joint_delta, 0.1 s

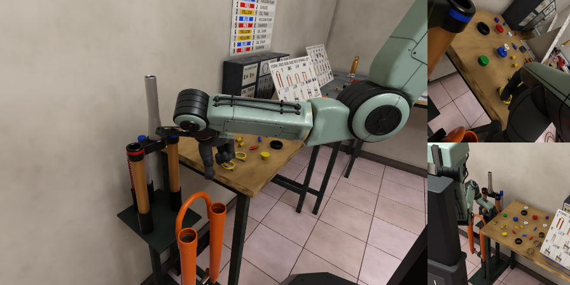R joints -21 13 80 -36 -110 96, 511 39 228, -16 -3 -99, 8 -100 2, 26, tips 22 25 129, 22 87 130, 8 52 90, -13 48 80. Torso joints 768. Base. Camera 300 551 622, 35 -80 -48, -91 -42 3

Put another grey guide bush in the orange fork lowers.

R559490528472520385501t500500500i500500500m500500499r500500500 B500500500
